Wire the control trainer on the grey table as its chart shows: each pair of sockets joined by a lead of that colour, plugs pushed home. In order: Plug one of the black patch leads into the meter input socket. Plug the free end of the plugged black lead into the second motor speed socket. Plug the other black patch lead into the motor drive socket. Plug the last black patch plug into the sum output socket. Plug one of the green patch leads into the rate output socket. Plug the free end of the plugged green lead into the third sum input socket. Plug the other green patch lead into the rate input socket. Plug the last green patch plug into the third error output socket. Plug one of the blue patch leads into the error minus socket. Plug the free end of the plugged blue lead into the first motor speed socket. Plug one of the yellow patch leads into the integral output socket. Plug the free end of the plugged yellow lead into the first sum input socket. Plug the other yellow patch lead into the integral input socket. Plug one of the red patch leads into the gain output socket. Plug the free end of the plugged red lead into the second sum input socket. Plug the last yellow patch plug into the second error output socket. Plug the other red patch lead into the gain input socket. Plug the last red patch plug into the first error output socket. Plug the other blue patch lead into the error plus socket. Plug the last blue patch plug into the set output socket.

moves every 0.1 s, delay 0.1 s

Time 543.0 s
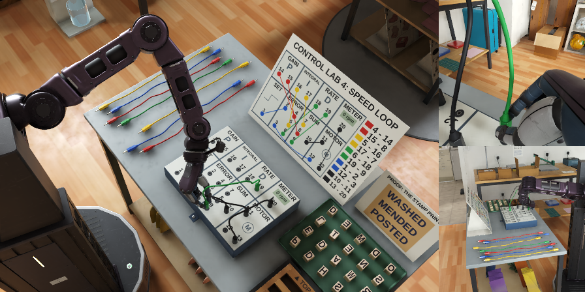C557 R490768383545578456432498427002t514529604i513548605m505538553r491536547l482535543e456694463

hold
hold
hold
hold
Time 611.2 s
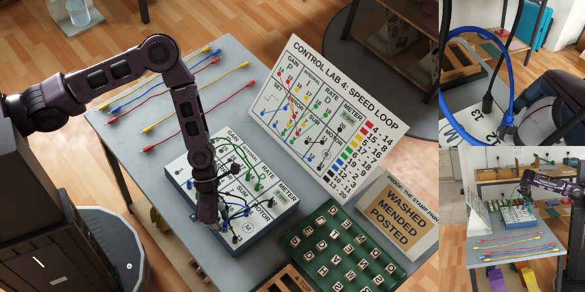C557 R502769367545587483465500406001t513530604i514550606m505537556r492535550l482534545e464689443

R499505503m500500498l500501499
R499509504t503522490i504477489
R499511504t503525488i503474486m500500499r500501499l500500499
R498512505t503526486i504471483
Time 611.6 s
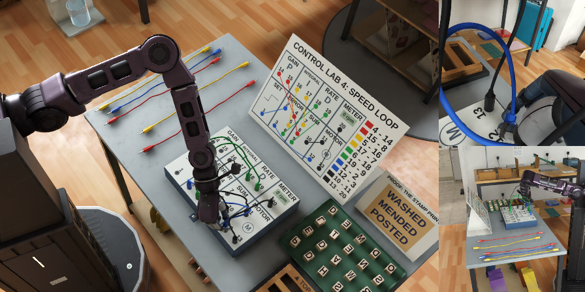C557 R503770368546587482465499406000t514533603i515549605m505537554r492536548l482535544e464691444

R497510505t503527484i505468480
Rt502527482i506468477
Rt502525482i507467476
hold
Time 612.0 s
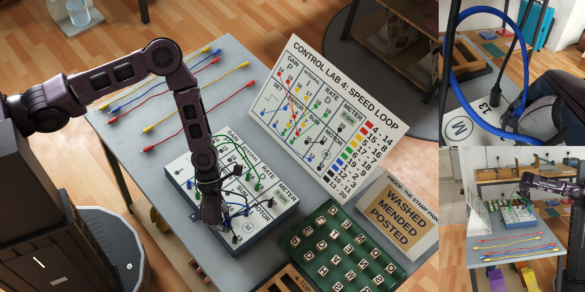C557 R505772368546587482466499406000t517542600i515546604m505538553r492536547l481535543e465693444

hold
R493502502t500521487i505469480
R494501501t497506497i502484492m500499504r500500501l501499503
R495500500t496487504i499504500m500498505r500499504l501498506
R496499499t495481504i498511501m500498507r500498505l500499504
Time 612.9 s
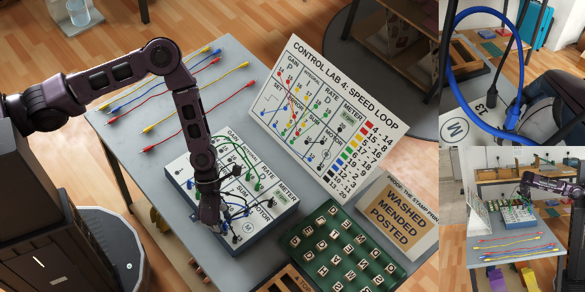C557 R504771368546587483465500406011t513523604i513557605m505536561r492534552l482533548e465692443

R498498500r500500502l500500501
R496496501
R494495501
R495496501r500499501l501500501
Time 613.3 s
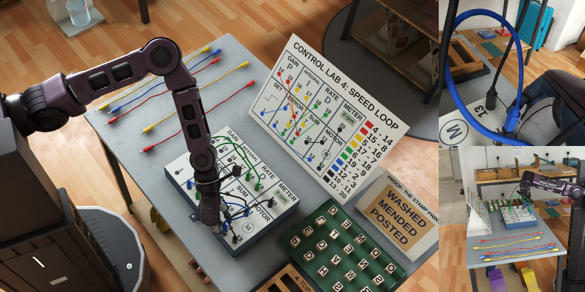C557 R503771367545587483465500406013t512522604i512558605m505536562r492534554l482533549e465691443

R496498500
hold
hold
hold
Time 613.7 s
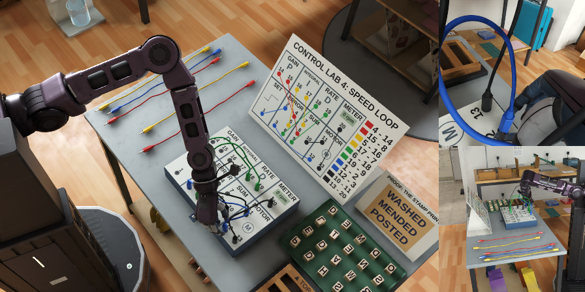C557 R502770367546587483465500406013t512522604i512558605m505536562r492533556l482533550e464690443

R499498501500496500500
R499497500500492500500
R499497499500489500500
R498497499500487500500
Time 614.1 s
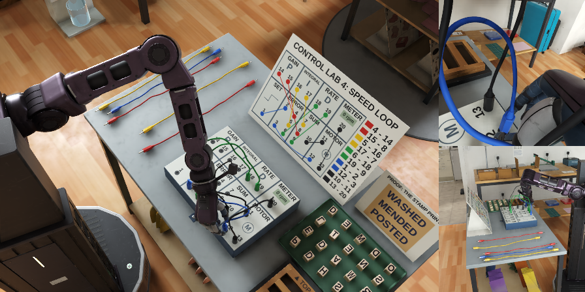C557 R502769367547587486472500404013t512522604i512558605m505536562r492533556l482533550e464689442

R498497500500488500500
R499496500499490500500e500500501
R499498500500494500500e501506505
hold
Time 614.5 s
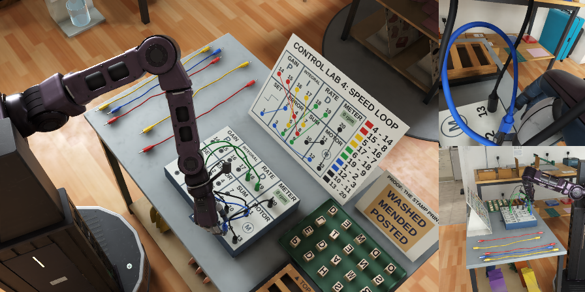C557 R502768367548588494488499401013t512522604i512558605m505536562r492533556l482533550e464687440

hold
hold
Rt500504500i500495500
Ri500494500
Rt500504500i500494500
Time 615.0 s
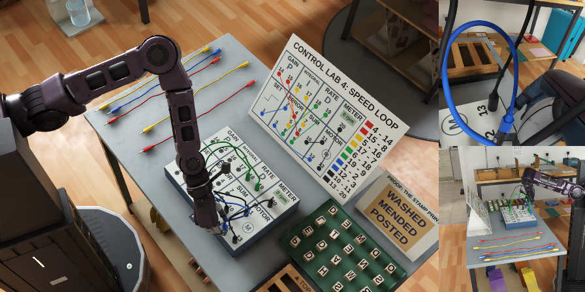C557 R502769367548588494488500401011t512523604i512557606m505536562r492533556l482533550e464687440

Rt500503500i501494500
Rt500503500i501494500
Rt500503500i501493499
Rt501500500i500497499
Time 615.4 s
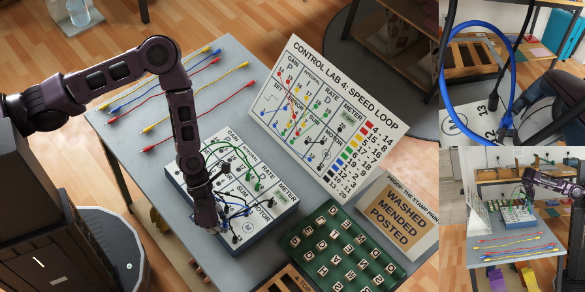C557 R502769367548588494488500401004t513527604i513550606m505537562r492533556l482533550e464687440

Rt501505498i501493497m500500499r500500499
Rt501511497i502489496m500500497r500500498l500500498
Rt501514496i502486495r500500497
Rt501513496m500500497
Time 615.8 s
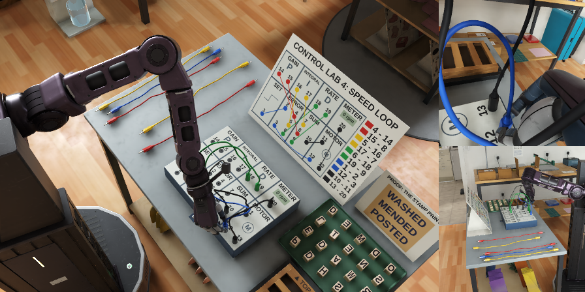C557 R502769367548588494488500401002t513528604i513548605m505537560r492533554l482533549e464687440

Rm500500497r500500498l501500498
Rr500500498
Rm500500497r500500498l500500498
hold
Rm500500498r500500498l500500498
Rt503521491i505478489m500501498r500501498
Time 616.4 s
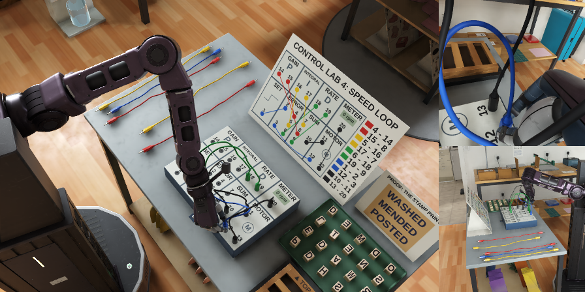C557 R502769367548588494488500401002t512528604i513548606m506537555r492533550l482533545e464687440

Rt505532482i508467479l500501498
Rt506537478i509463474
R499501501t506537478m500500499r500501499
R499503502t506536478i509462473l500501499
R499507504
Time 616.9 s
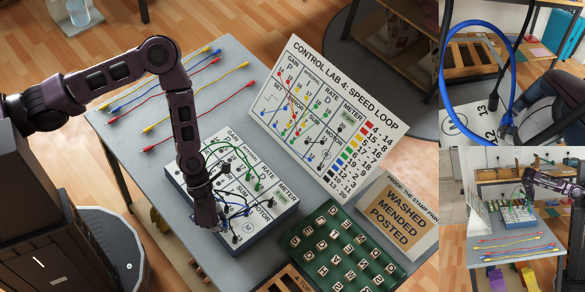C557 R502769367548588494488500401000t512530604i513548605m506538554r492534549l482534544e464687440

R499511505m500500499r499501499
R499514505
R500514505t506533480
R500511504
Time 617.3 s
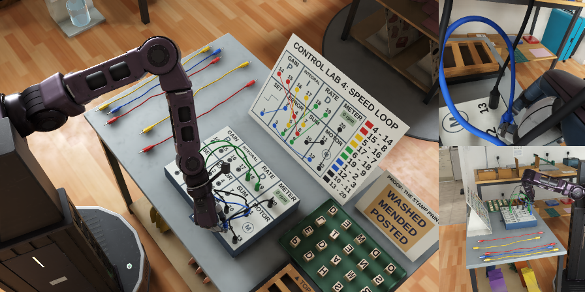C557 R502770368548587494488499401000t513533603i514550606m506538553r491535547l482535543e465690441

Rt506529482i509458471r500501499
hold
hold
R498501500t505523488i507463479
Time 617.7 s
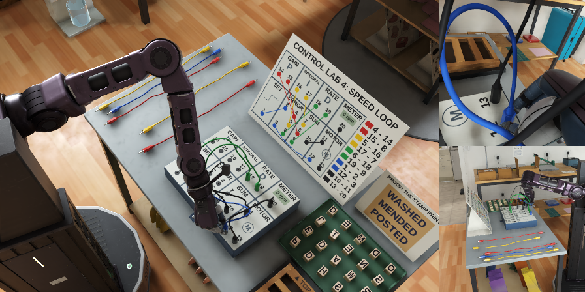C557 R502772368548587494488499401000t512535602i514552606m506538553r491536547l482535543e465691441

R498499498t502509497i502484495
R498498498t500499500i500501500
Rt500498499i500504500
Rt500497499i499506499
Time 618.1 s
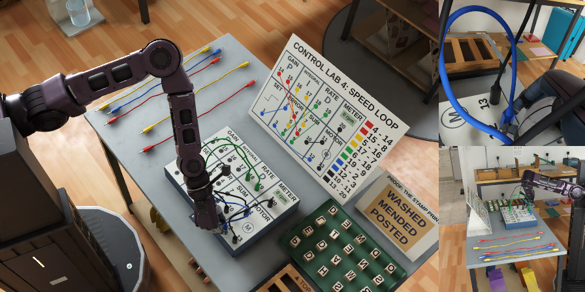C557 R502772367548588494489500401000t511532603i514552606m506538552r491536547l482535543e465691440

Rt501492501i499507499m500500502r500498502l500500501
Rt501491502i499504499m500498506r500499503l500498504
Rt501494502i500501500m500499507r500498506l500499503
R498498501i500499500m500499506r500499503l501499504
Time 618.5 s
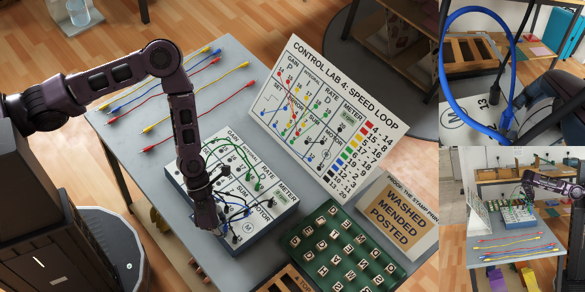C557 R502772367548588494488500401011t512525603i513559605m506537555r491535549l481535544e465690440

R495491501i500498500m500500504l501499503
R490481502501501500500r500500502l501499503
R479470506504505500500
R466463511507509501500t500499500
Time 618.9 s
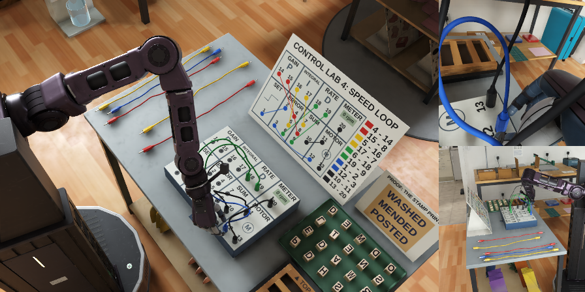C557 R501769368548588494488500401012t512522604i513557605m506536561r491534552l482533549e464687440

R454466518511513503500r500500502l500500501
R446475525514516504500
R443486533517519504500
R446494537518521505500
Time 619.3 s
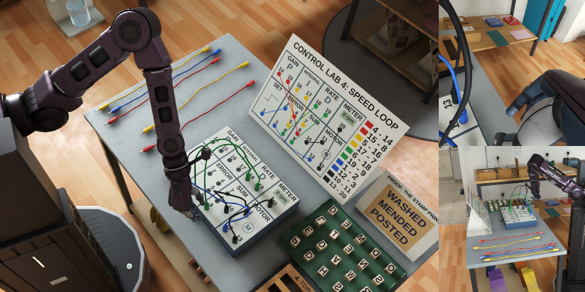C557 R484756375545589499471513405013t512521604i513557605m506536562r492534555l482533550e452664439

R459499535516518505500
R472501530513515504500
R480501526511514503500e487491501
R483501529513515504500e491497512
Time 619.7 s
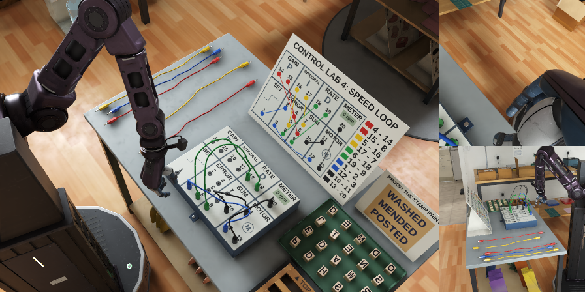C557 R467754389542591507448530420013t512521604i513557605m506536562r492534555l482533550e440651435

R488502538517519504500e493500517
R495502547520522504500e495502517
R505501550521523504500e500506518
R513501551521523504500e505511520
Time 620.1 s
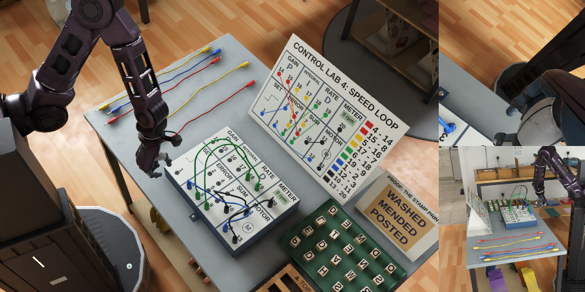C557 R462755404540590516428542445013t512521604i513557605m506536562r492534555l482533550e436651441

R521501551521523504500e510517521
R527501553521523504500e512519518
R532501554520523504500e514516507
R535501555520522504500e515512497
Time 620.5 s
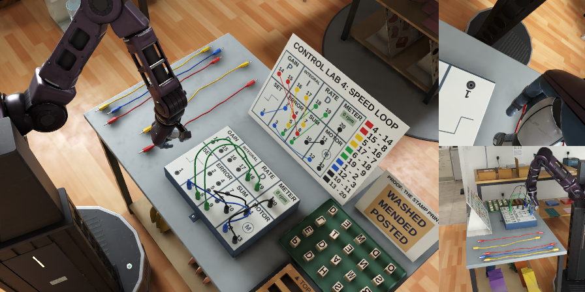C557 R473755428543586528413548490013t512521604i513557605m506536562r492534555l482533550e440658451

R536500556520522504500e516511493
R537500557519522504500
R537500559518521503500
R536499560518520503500
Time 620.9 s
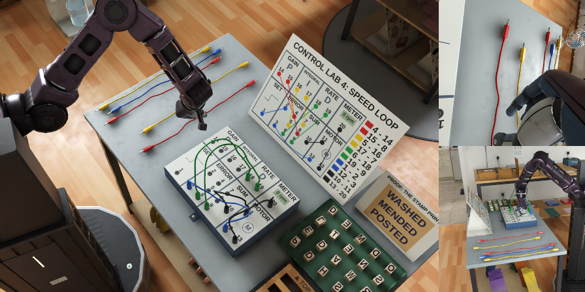C557 R487755448548581534412542525013t512521604i513557605m506536562r492534555l482533550e445661449

R534499561517519503500
R532499562516518502500
R530499564516518502500
R527499566516517502500
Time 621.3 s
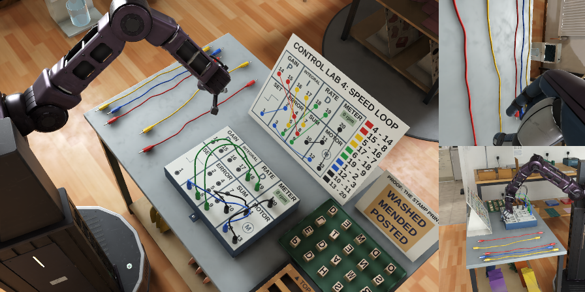C557 R503755476555574539423527558013t512521604i513557605m506536562r492534555l482533550e452669449

R524502566515517502500
R521507566514516502500
R518515563512514502500
R515523558510511501500
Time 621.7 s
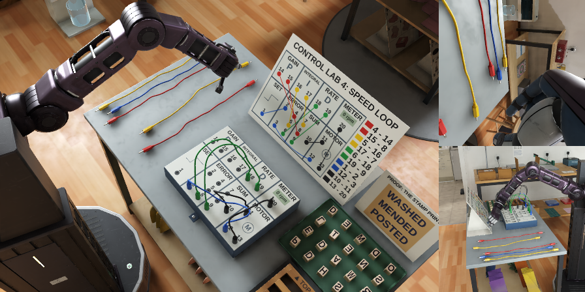C557 R513756500561569539437513576013t512521604i513557605m506536562r492534555l482533550e456677451

R511532546507507501500
R507535532
R504529518502502500500
R502519507
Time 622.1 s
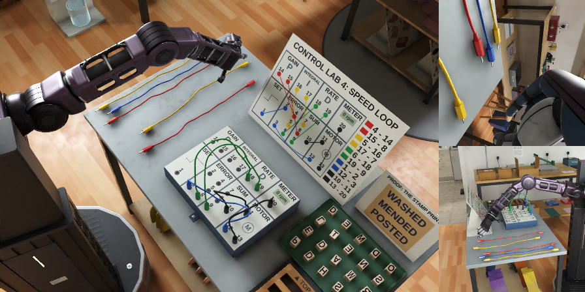C557 R519768519564567539444505583013t512521604i513557605m506536562r492534555l482533550e461695454

R500510501
hold
hold
hold
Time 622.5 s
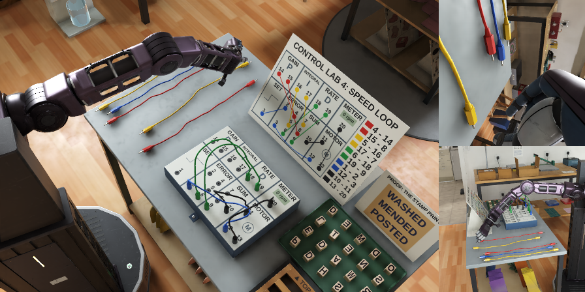C557 R520774521564566539446504584013t512521604i513557605m506536562r492534555l482533550e463702454

hold
hold
R498499499
hold
R498499499
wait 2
R500506501501500498500t500502500i500498500
R501513503502499496500t501508498i501492498r500500499l500500499
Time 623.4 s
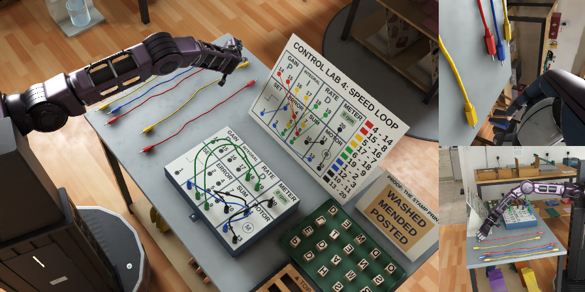C557 R519774521564566539446504584013t512521604i513557605m506536562r492534555l482533550e463702454

R502523504503499495500t501504499i501496499r501500500l501500500
R502528504504500494500t500499500i499501500r500500501l501500500
R501527503504500495500t500497501i499504501r500500501
R499521501m500500501
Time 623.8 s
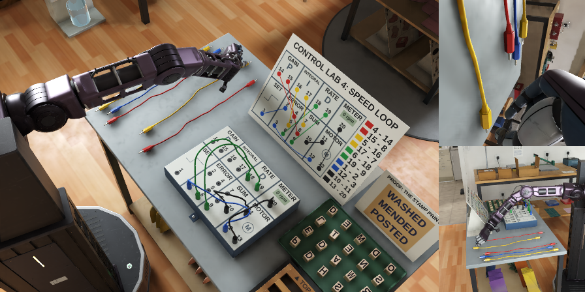C557 R521782523568560541445505583007t513525603i513553604m506536562r492534555l483533550e464712453

R498513499
R498507499
R498505499
hold
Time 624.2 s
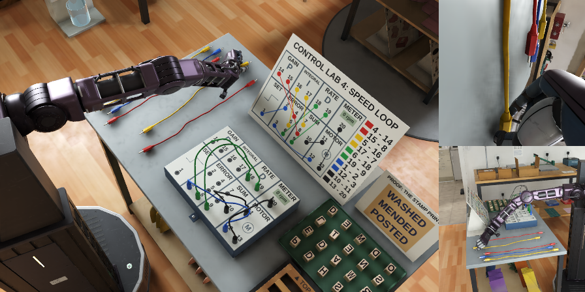C557 R521787524570557543445504584010t513523604i512555605m506536563r492534556l483533550e464720452

R498505499499500500500
Ri500501501
hold
hold
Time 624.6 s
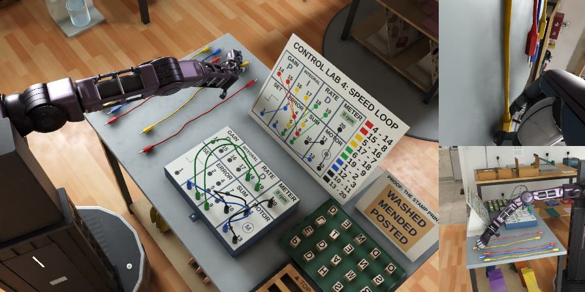C557 R521787524570557543445503584010t513523604i513555605m506536563r492534556l483533550e464720452

R499504499
R499503499t500504500i501495500
hold
Rt500504500i501494500
Rt500504500i501493499
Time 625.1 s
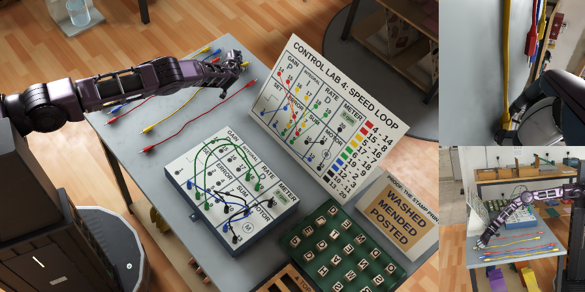C557 R521787524570557544445503583006t513526604i513553606m506536563r492534556l483533550e464720452

Rt500504500i501492499
Rt500499500i501493499
Rt500504498i501491497m500500499r500500499
Rt501510497i502487495m500500498r500500498l500500498
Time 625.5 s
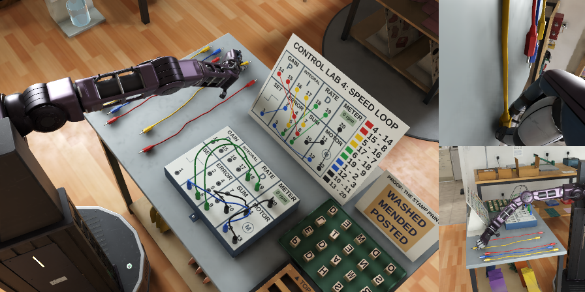C557 R521787524570557544445503583004t513527605i513552607m506536563r492534556l483533550e464720452

Rt501514496i503484494m500500497r500500497
Rt501512496l500500498
Ri503484494m500500497r500500498l500500498
Rr500500498
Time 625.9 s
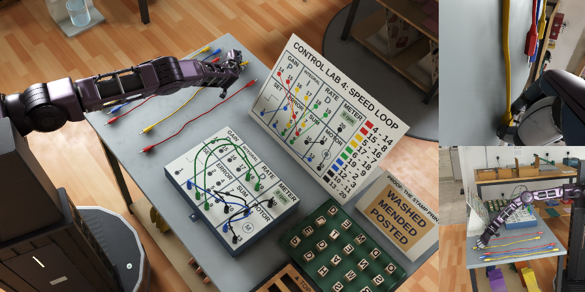C557 R521787524570557544445503583000t513531604i513551606m506536560r492534553l482533548e464720452

Rm500500497r500500498l500500498
Rr500500498
R498501497
R498497496498500500500m500500497r500500498l500501498
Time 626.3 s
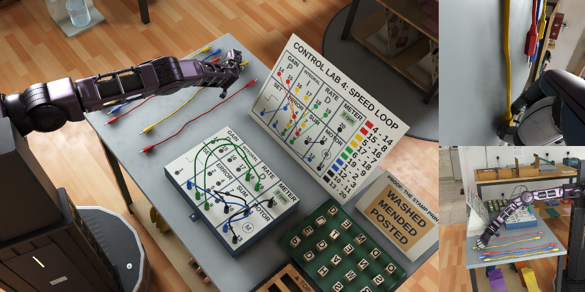C557 R521787524570557543445503584000t513531604i513551606m506536557r492533550l482533546e464720452

R497490494497498500500
R494481492496496500500t501509497i502487495r500501498
R492473488493494501500t501506499i501492498m500501499l500501499
R489470483491493502500i501493498
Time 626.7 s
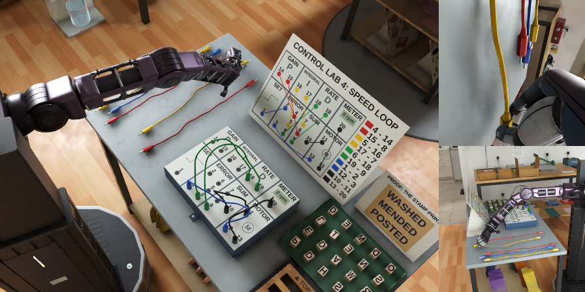C557 R520782521568559543442507581001t513529604i514549605m506537554r492534548l482534544e464713453

R488468478488491502500t500508498i501492498r499501500
R486466473485488502500t500510497i501490497e485457512
R485465468483486502500t500511496i501489496r500501499
R483467464480485503500t501512496i502487495r500501499
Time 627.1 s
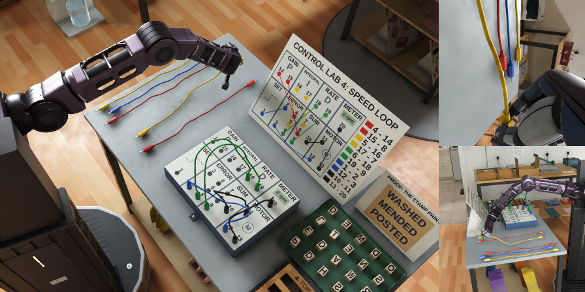C557 R514768510559570541429521567002t513529604i513549606m506537553r491535548l482535543e458690457

R484472462479484503500t501513495i503486494m500500499r500501499
R485477460478483502500i502487495
R487482460479484501500
R490486460479484500500
